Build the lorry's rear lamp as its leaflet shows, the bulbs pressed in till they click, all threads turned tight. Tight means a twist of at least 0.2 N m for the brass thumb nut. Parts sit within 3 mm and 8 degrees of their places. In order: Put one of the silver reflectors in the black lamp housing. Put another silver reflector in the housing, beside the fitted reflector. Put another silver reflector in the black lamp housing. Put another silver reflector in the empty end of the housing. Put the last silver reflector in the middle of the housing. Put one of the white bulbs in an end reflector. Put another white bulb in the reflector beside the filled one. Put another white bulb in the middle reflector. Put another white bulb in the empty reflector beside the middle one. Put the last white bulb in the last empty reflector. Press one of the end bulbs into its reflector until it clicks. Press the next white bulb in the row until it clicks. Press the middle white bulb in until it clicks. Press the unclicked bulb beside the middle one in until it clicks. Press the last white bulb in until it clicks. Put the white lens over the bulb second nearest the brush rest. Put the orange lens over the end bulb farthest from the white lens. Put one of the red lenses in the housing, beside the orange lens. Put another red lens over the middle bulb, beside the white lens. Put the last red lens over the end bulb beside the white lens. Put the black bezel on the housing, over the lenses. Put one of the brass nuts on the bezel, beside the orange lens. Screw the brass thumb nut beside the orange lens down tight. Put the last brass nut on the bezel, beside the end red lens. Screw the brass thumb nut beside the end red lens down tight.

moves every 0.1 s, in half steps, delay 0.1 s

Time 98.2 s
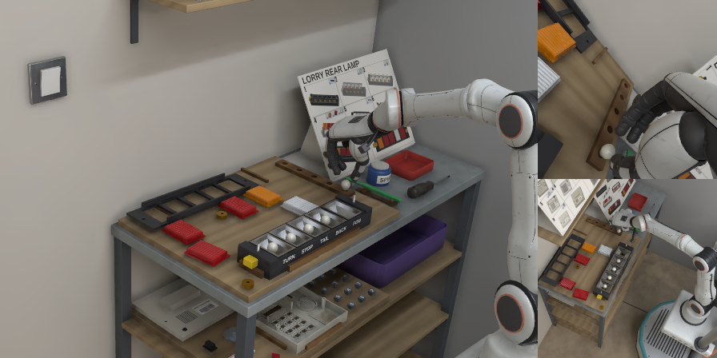C527 R570722713513595529426490567027t521542676i533590678m509591678r486557593l470556584e631629586

hold
hold
hold
hold
R500498498
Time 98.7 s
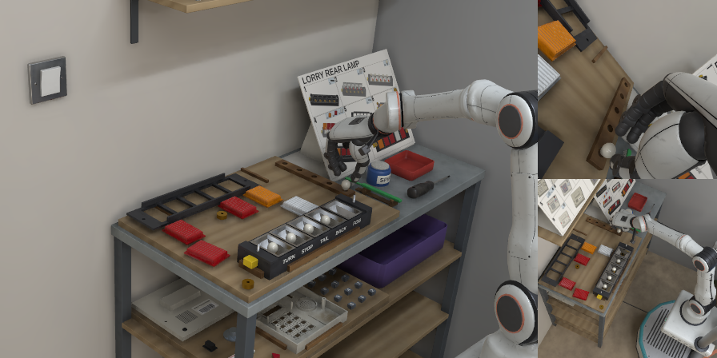C527 R570723713513595529426489567027t521542676i533590678m509591678r486557593l470556584e631630587

R500498496
hold
hold
R502500500
R502514500500500498500
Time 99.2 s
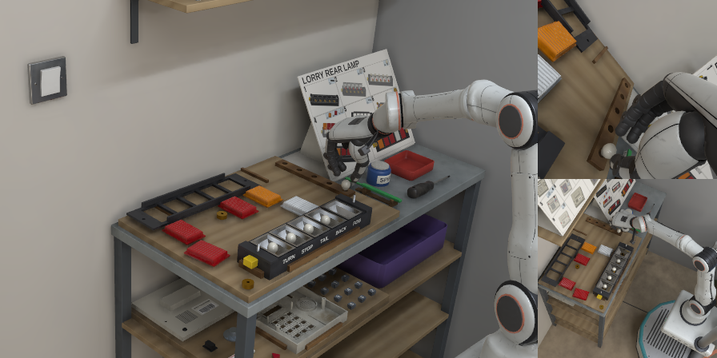C527 R570723712513595530426489566027t521542676i533590678m509591678r486557593l470556584e631629586

R500528498
R500534498
R502528498500502500500
R502516498
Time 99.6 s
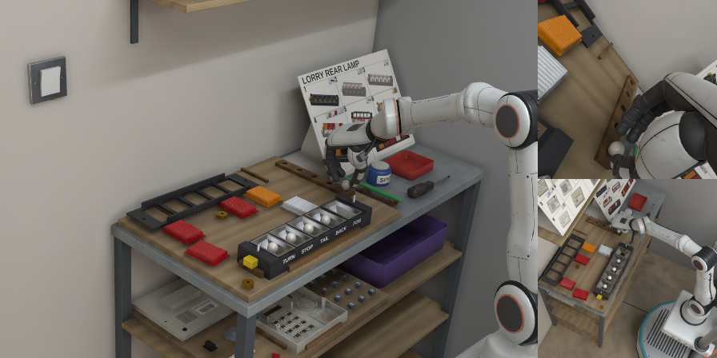C527 R569729712514595529426490567027t521542676i533590678m509591678r486557593l470556584e630630589

hold
hold
hold
Rt500505500i500494500m500493500
Rt500511500i500489500m500489499
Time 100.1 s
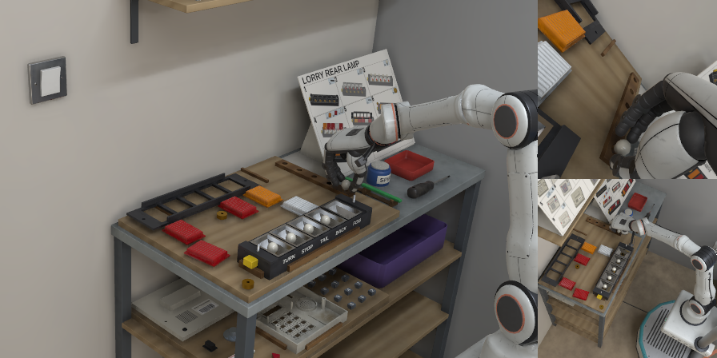C527 R569730712514595529427490567027t521543676i533590678m509591678r486557593l470556584e630630589

Rt500503500i500498500m500498499l500500499
Rt500503499i500500499m499499499r500501497l500500497
Rr500500496l501500496
Rt500505499i500497499m500495499r500500496l501501496
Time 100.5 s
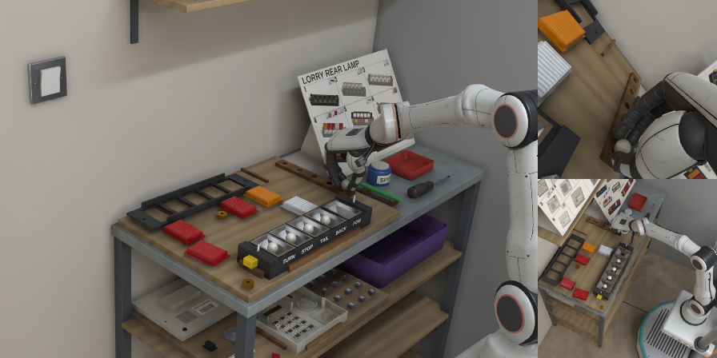C527 R569730712514595529427490567017t522547676i533585678m509586678r486557592l470556582e630630589

Ri500497500r500501496
Rl500501498
hold
R502492498r499501499
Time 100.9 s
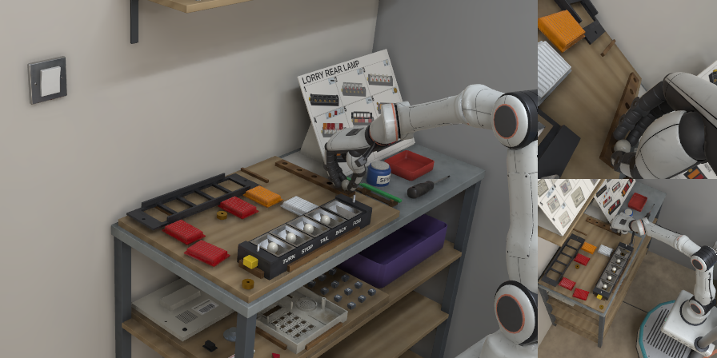C527 R569730712514595529427490567016t522547677i534583678m509585678r486558587l470557579e630630589

R502480500
R502468500
R502466498
R494466484500504500500
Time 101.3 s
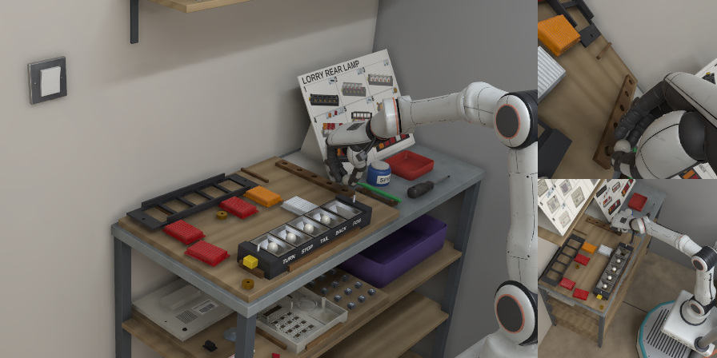C527 R570725712514595529427490567016t522547677i534583678m509585678r486558587l470557578e631630587

R478468462500510500500
R464470445500514500500
R460476438500516500500
R457478434500518500500
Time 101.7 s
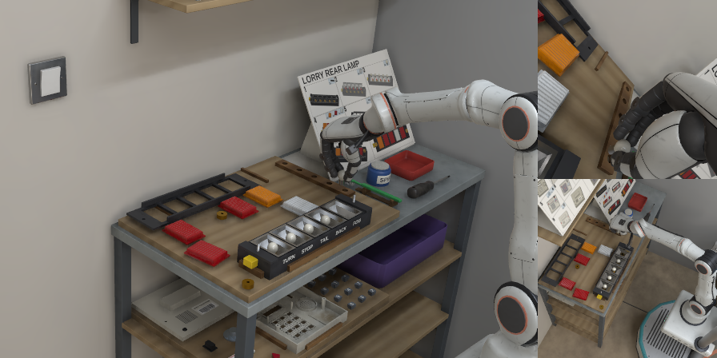C527 R564719704516595528432490573016t522547677i534583678m509585678r486558587l470557578e631628582

R459480432500520498500
R459482436500518498500
R467486449500514500500
R476492462498510500500
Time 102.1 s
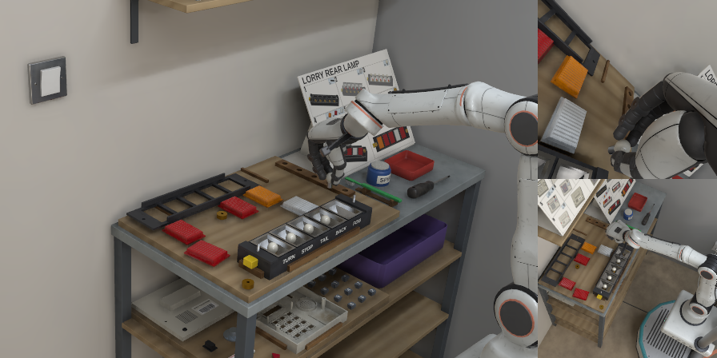C527 R555715690519594527443489581016t522547677i534583678m509585678r486558587l470557578e632627575

R490496481498506498500
hold
hold
R502498500
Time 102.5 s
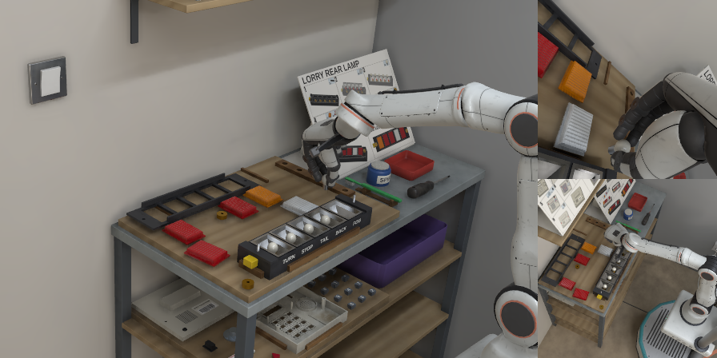C527 R553714687521594525446490584016t522547677i534583678m509585678r486558587l470557578e631627573

R503498494
R514500479
R526502461
R537504444
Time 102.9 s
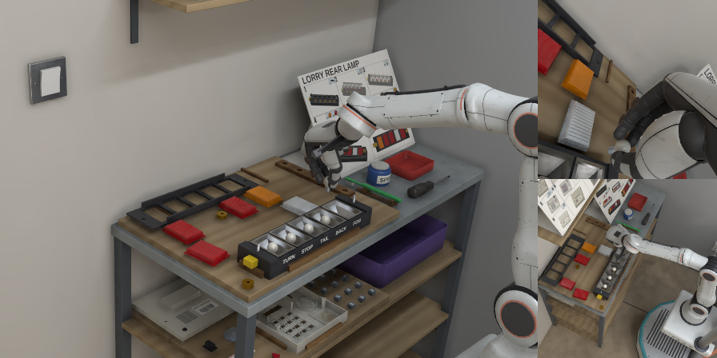C527 R556715683521594525446490584015t522547677i534583678m509585678r486558587l470557578e634626570

R538510438
R529522449498500500500
R521534468
R513540485
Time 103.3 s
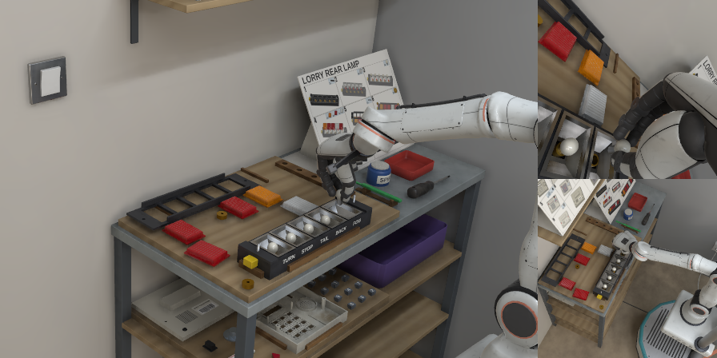C527 R562718673520595526446489583015t522547677i534583678m509585678r486558587l470557578e641625563

R504534496
R500524498
R502512500
R502502500
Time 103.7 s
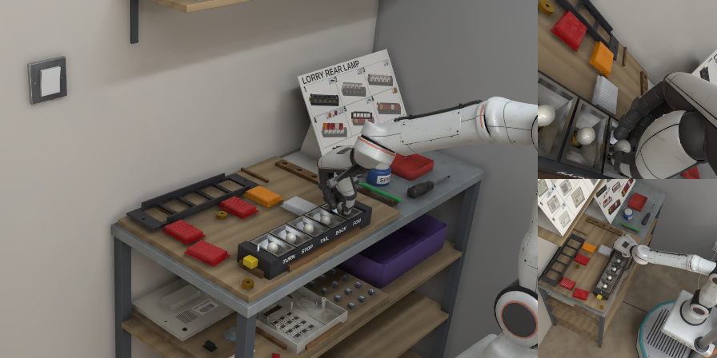C527 R562725671521595525446490584015t522547677i534583678m509585678r486558587l470557578e640625564

R502502500
R500502500
R500502500
R502502500
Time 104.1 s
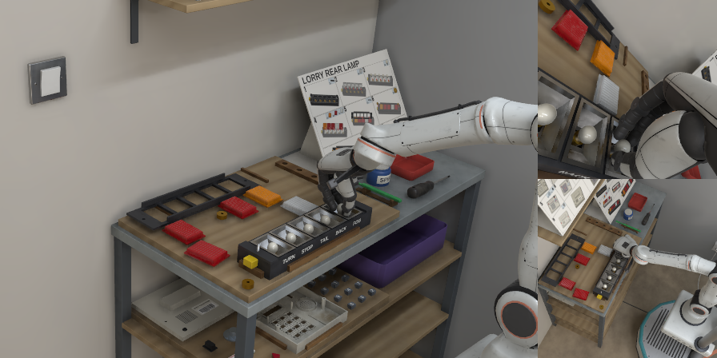C527 R562726671521595525446490584015t522547677i534583678m509585678r486558587l470557578e640625564

R502502500
hold
hold
hold
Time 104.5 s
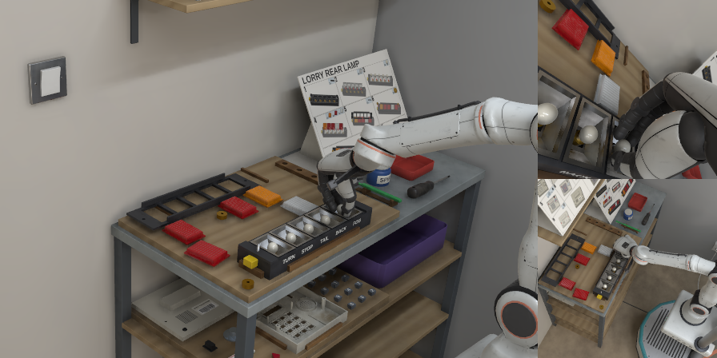C527 R562726671521595525446490584015t522547677i534583678m509585678r486558587l470557578e639625564

hold
hold
R502500500
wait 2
Rm500498500
Rt500502500m500499500
Rt500499500i500501500m500500499
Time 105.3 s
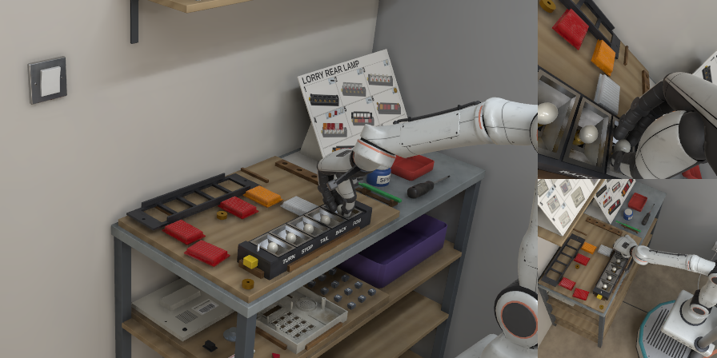C527 R563726671521595525446490584016t522547677i534583678m509586679r486558587l470557578e639625564

Rm500501499
Rt500498500i500502500m500502500
Rt500498500i500503500m500502500
Rt500498500m500502500
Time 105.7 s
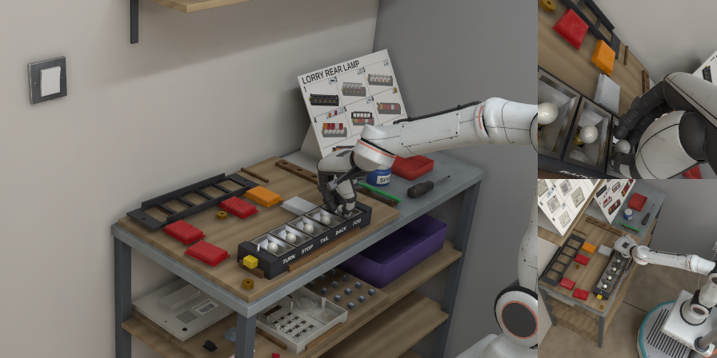C527 R563726671521595525446490584020t521545677i534585678m509587678r486558587l470557578e639625564

Rt500500499i500503500r500500503l500500502
hold
Rt500501500r500500503l500500502
Rr500500503l500500502
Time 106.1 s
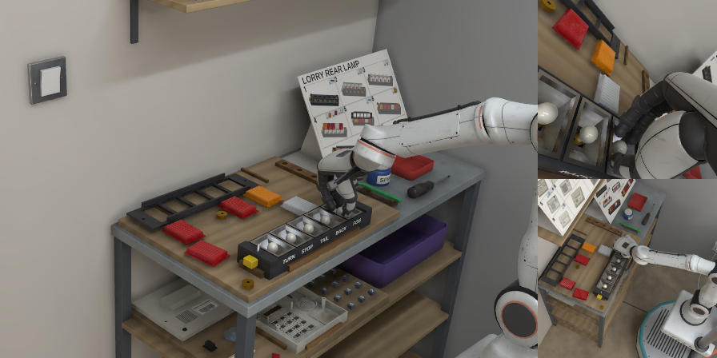C527 R563726671521595525446490584022t521545676i534588678m509589678r486558590l469557581e639625564

Rr500500503l500500502
Rl501500502
Rt500499500r500499502l501499501
R500488502500498502500t500496500i500504500m500503500l501499501
R500470504498496504500
R503466506493492507500l501499501
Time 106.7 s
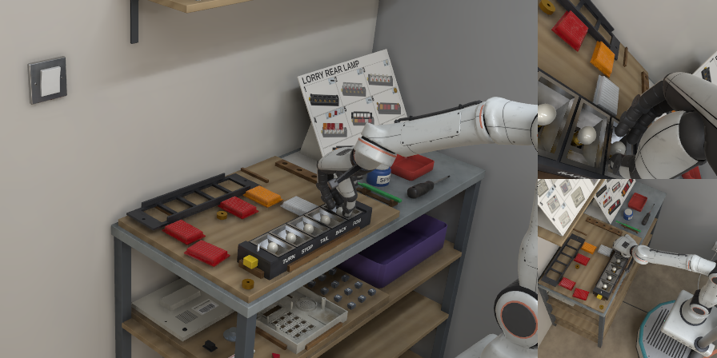C527 R562723672519595525445490583028t521542677i534591678m509591678r486557593l470556584e641625563

R501480508489486509500
R497490512487482513500l500500501
R495494513487482513500
R495496513487484513500
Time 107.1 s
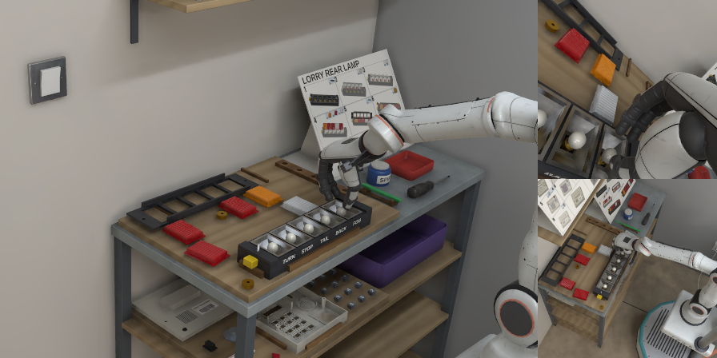C527 R561721674510598519437492577029t521541677i534592678m509592678r486557594l470555585e641625563

R495498515487484513500
R496496517487482513500
R495498513487482511500
R497496508491490509500
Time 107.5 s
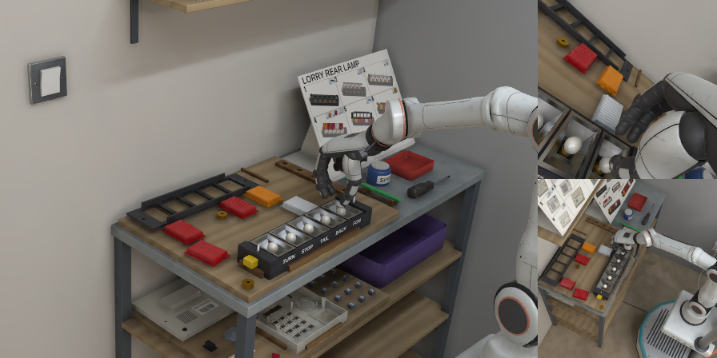C527 R559720676500600510428493569029t521541677i534592678m509592678r486557594l469556585e639625567

hold
hold
hold
hold
hold
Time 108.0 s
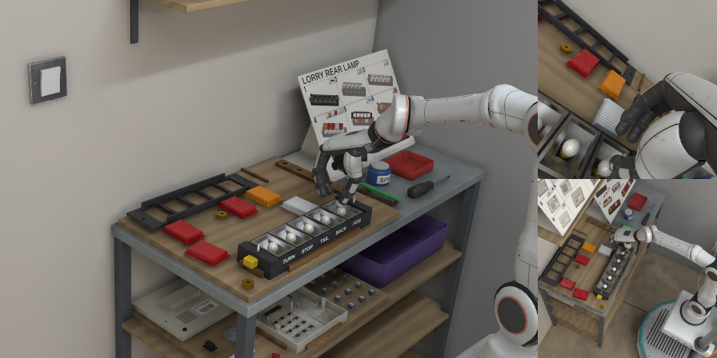C527 R559720677497600507426493567029t521541677i534592678m509592678r486557594l469556585e639625569

R502500498
R502500496
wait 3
R500502500
R500506500
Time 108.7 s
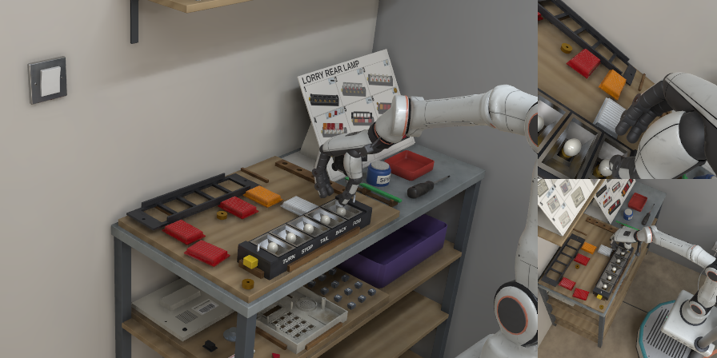C527 R559721676497600507426493567029t521541677i534592678m509592678r486557594l469556585e639625569

R502510498
R502512498
R502512500
R500518500
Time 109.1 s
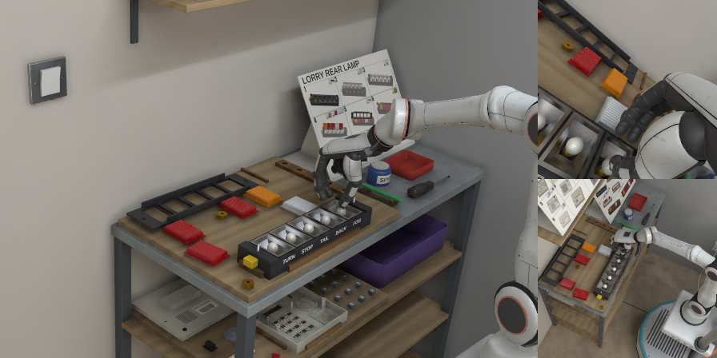C527 R559722676497600507426493567029t521541677i534592678m509592678r486557594l469556585e638625569

R500524500
R500528500
R500530500500498500500
R500528498t500499501
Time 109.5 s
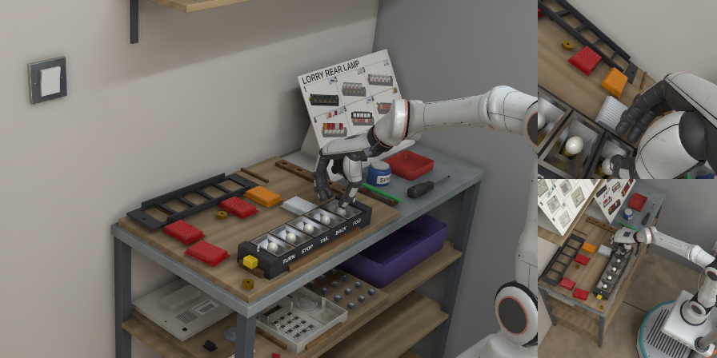C527 R559723676497600507426494567029t521542676i534592678m509592678r486557594l469556585e638625570

Rt500498501
hold
R500522498t500497501
R497494494
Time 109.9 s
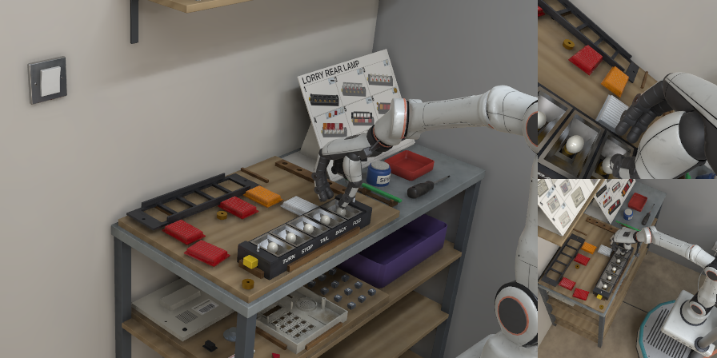C527 R559723676498600506426495567028t521543676i534592678m509592678r486557594l469556585e638625570

R491468487500500502500t500496501
R471468469502500502500t500499501
R457492450t500501500
R455510448
